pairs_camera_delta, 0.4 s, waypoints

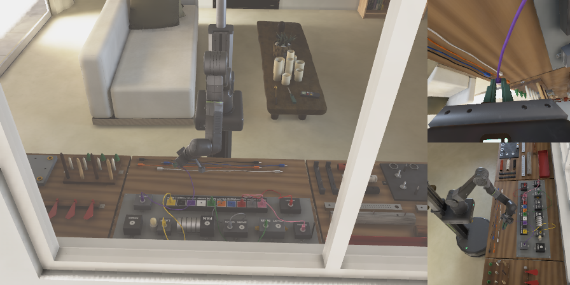R -175 101 1989, -52 36 77, -60 50 -63, 11. Base. Camera 1422, 0 -78 -63

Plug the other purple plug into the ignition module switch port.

position x=+16 y=-37 z=-87 rotation rx=-16.0 ry=+18.0 rz=-9.7 grip=-11 | base forward=+0 left=+0 turn_left=+0.0
